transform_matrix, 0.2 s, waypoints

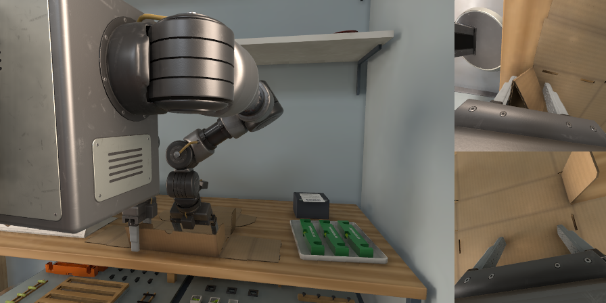R 531 -68 18, 52 3 -86, 7 -100 0, 106. L 422 58 21, 0 0 -100, 100 7 0, 55. Base. Camera -276 -411 365, 95 29 -10, 29 -96 0
right matrix: 0.853 0.066 0.517 0.531 0.057 -0.998 0.035 -0.068 0.518 0.000 -0.855 0.018; gripper: 0.106
left matrix: -0.068 0.998 0.001 0.422 0.998 0.068 0.001 0.058 0.001 0.001 -1.000 0.021; gripper: 0.055
base: 0.000 0.000 0.000

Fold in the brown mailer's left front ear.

right matrix: 0.865 0.068 0.498 0.531 0.060 -0.998 0.031 -0.069 0.499 0.003 -0.867 0.005
left matrix: -0.068 0.998 0.000 0.423 0.998 0.068 0.000 0.057 0.000 0.000 -1.000 0.020; gripper: 0.015
